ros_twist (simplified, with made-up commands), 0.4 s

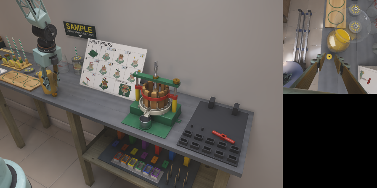R 643 414 77, 1 21 -98, 100 -7 0, 43. Camera -55 -586 737, 72 41 -56, 48 -88 -2

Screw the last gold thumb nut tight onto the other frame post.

twist: {linear: {x: 0.000, y: -0.003, z: -0.089}, angular: {x: -0.01, y: 0.00, z: 0.20}}
gripper: {position: 0.043}
